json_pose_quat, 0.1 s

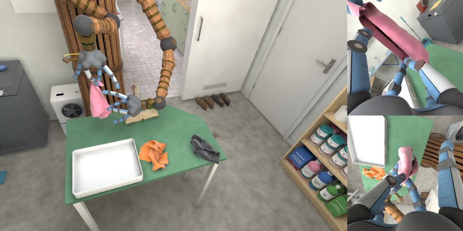R 464 -17 1228, 0 1 -100, -82 58 0, 0, tips 0 -8 181, 123 0 175, 0 11 181, -115 0 177. L 498 26 1057, -23 -96 -13, -97 24 -3, 0, tips 0 9 181, 115 0 177, 0 -6 182, -115 0 177. Base. Camera 1378 15 1860, -64 30 -70, 34 94 9
{"right": {"position": [0.464, -0.017, 1.228], "rotation": [0.003, -0.459, 0.888, 0.002], "gripper": 0.000, "thumb": [0.000, -0.008, 0.181], "index": [0.123, 0.000, 0.175], "middle": [0.000, 0.011, 0.181], "ring": [-0.115, 0.000, 0.177]}, "left": {"position": [0.498, 0.026, 1.057], "rotation": [0.512, 0.458, -0.597, 0.415], "gripper": 0.000, "thumb": [0.000, 0.009, 0.181], "index": [0.115, 0.000, 0.177], "middle": [0.000, -0.006, 0.182], "ring": [-0.115, 0.000, 0.177]}, "base": [0.000, 0.000, 0.000]}

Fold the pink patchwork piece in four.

{"right": {"position": [0.461, -0.035, 1.219], "rotation": [0.002, -0.424, 0.906, -0.003], "thumb": [0.000, 0.013, 0.168], "index": [0.129, 0.000, 0.171], "middle": [0.000, -0.017, 0.163], "ring": [-0.116, 0.000, 0.177]}, "left": {"position": [0.493, 0.038, 1.058], "rotation": [0.476, 0.464, -0.616, 0.423], "thumb": [0.000, -0.013, 0.168], "middle": [0.000, 0.023, 0.165], "ring": [-0.116, 0.000, 0.177]}}
